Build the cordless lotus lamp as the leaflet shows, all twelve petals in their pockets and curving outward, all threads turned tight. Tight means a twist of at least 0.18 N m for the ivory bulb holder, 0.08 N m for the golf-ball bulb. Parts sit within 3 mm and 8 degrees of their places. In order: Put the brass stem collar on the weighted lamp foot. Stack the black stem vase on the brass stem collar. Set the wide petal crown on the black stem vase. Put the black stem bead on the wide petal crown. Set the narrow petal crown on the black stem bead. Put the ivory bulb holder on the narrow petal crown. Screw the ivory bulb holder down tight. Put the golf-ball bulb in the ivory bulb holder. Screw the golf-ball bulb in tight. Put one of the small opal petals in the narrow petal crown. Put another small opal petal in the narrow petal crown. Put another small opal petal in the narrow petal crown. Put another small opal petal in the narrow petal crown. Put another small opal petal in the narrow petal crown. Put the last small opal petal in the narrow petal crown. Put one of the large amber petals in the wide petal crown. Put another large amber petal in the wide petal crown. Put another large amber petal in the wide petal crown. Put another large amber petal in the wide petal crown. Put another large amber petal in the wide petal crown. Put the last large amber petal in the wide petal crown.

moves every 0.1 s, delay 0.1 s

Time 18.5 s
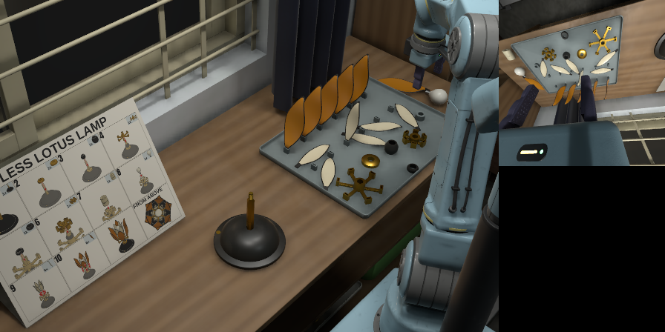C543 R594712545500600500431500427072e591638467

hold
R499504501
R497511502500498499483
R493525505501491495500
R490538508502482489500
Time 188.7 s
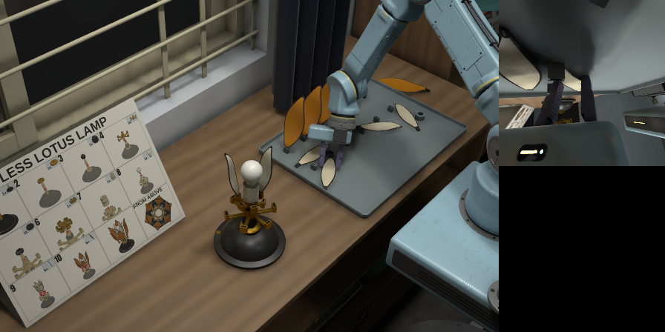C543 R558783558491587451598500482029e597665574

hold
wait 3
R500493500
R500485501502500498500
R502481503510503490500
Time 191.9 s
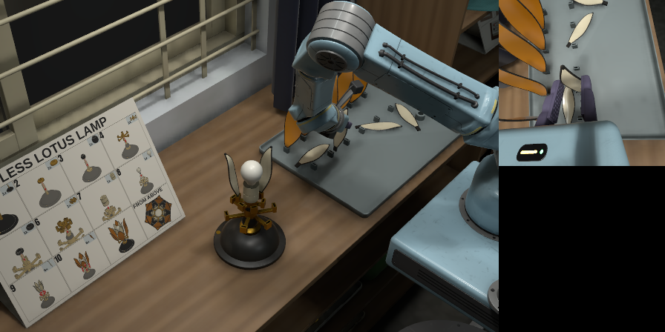C543 R563757568551563558575499434028e541653498

R493502505
R498504501
R500506500
R500506500
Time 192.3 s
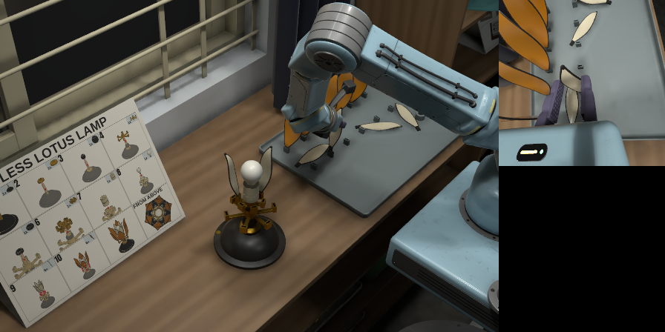C543 R560758570553562558575497434028e540655500

hold
hold
hold
R500504500
R500507500500501500510
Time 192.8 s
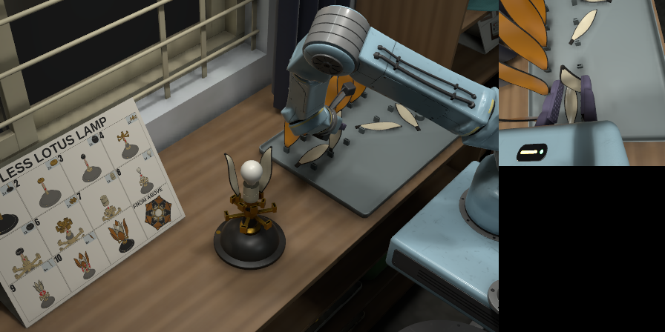C543 R560759570553562558575497434028e540657500

R500505499
R501501499
R502500499
R502500499
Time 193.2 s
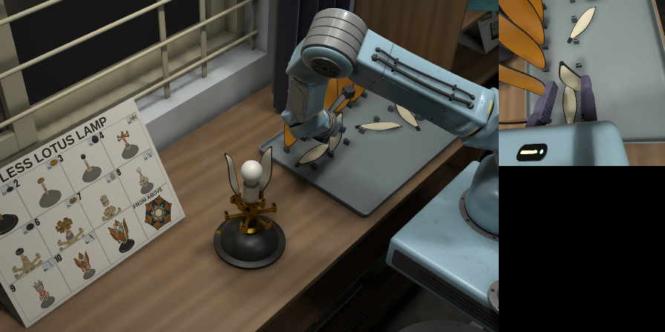C543 R561761570553562558575497434038e539658500

R501500499497500503500
R501500500494500507500
R502500501488500512500
R502500501483501516500
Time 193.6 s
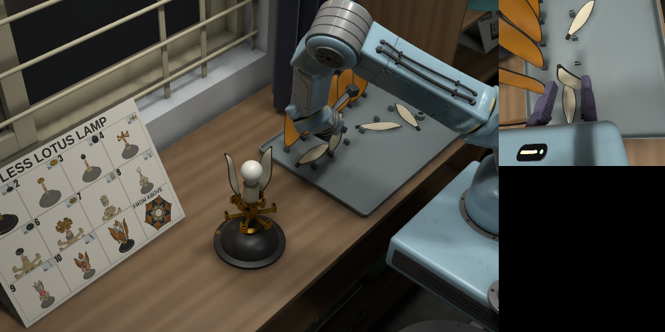C543 R561761569549569553575498434038e541655503

R502500502481502519500e540465547
R502500502480501520500e544469548
R501500501482501518500
R501499501484501516500e548482548
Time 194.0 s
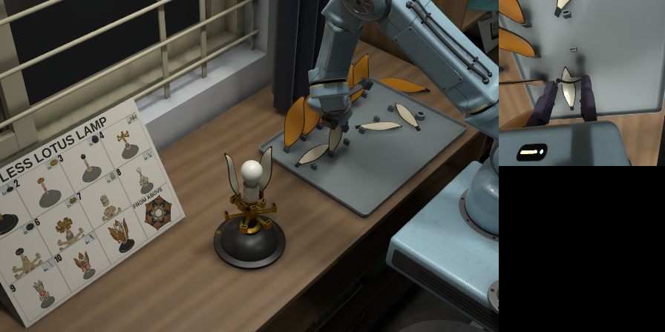C543 R562761570527592530575500433038e556641521

R501499501485501515500e549487545
R501499501485501515500e552492545
R500500501485501514500e552498543
R499500501485501514500e554503542
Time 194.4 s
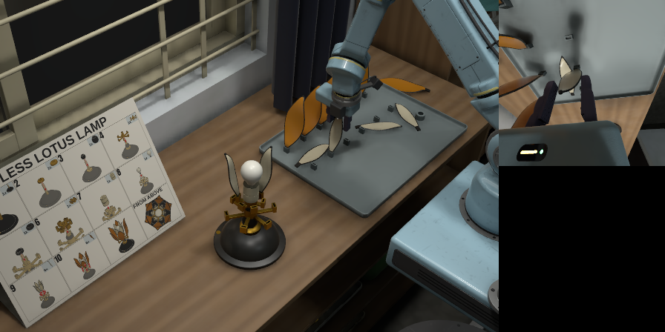C543 R563761570506599508574501432038e577635541

R500499501484501514500e556508541
R500499500484501515500e555512538
R499499500486501513500
R499499500489501510494
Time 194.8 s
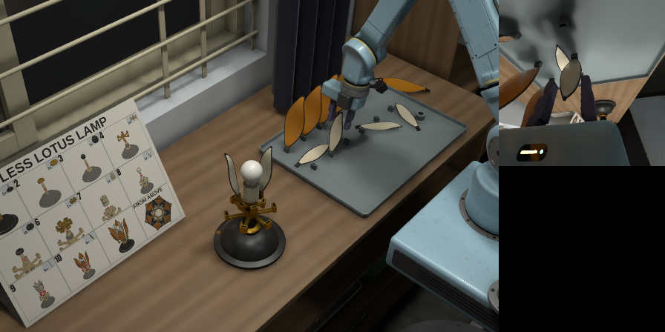C543 R563761570486598486573500431038e599638558

R499500500493501506500
R499500501497500503462
R498501501499500501500
R499501501
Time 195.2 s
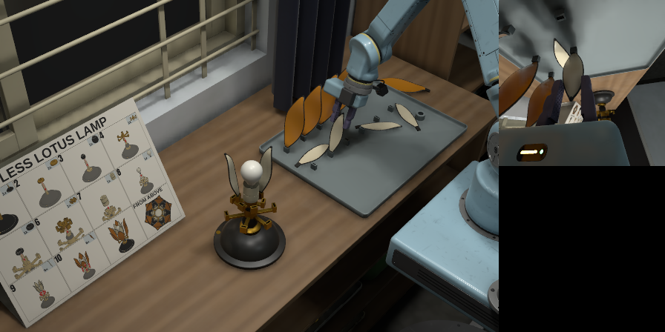C543 R562761571479595477572500431027e610642565

R499500501
hold
hold
hold
R500497500
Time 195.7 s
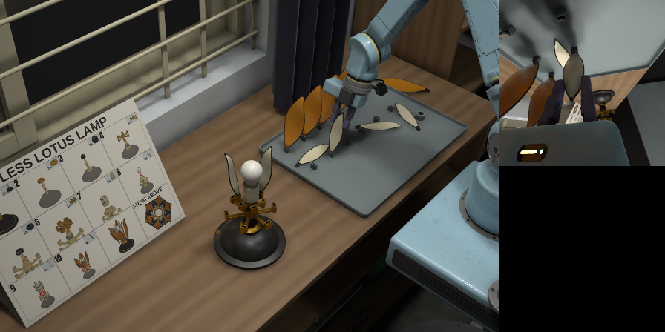C543 R562761571479595477572499431026e610642565

R500492500
R500483500
R498477499
R491473492501497500500
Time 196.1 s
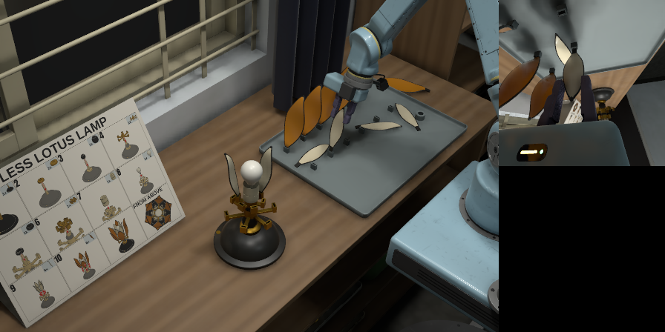C543 R562756571479595477572500431026e611640563

R483472483501494499500
R473472475502488499500
R464473468503481499500
R461476465502479498500
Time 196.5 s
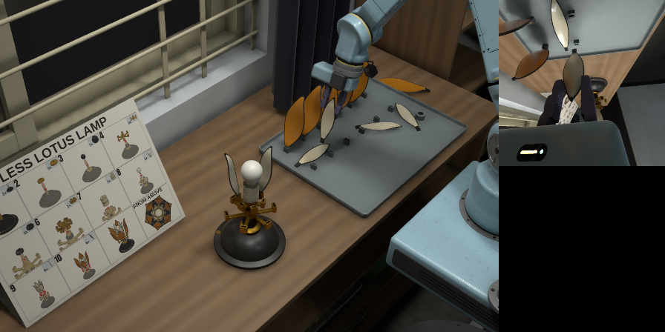C543 R552743562483596477581501442026e608631555

R459477463502479498500
R460480464502479499500
R459480464501479499500
R458481463500479499500e470500481
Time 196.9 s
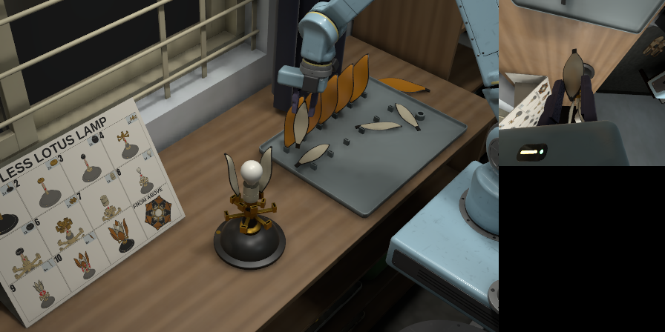C543 R534734546493597476596500471026e595627545

R459482463500479499500e470503482
R460482462500479499500
R461483460499479499500
R463486460499480499500
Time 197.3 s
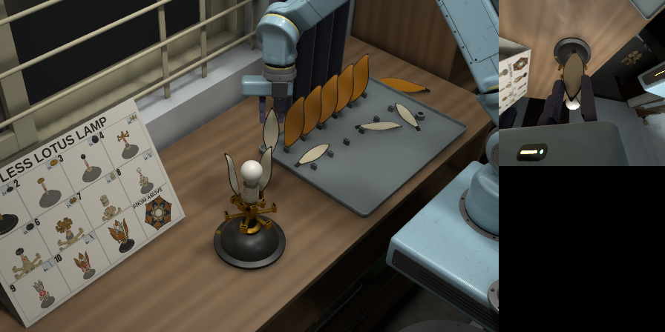C543 R517725529502597476600499503026e583628537

R469490462499484499500
R480497466499490500500
R491504471499496500500
R498506481
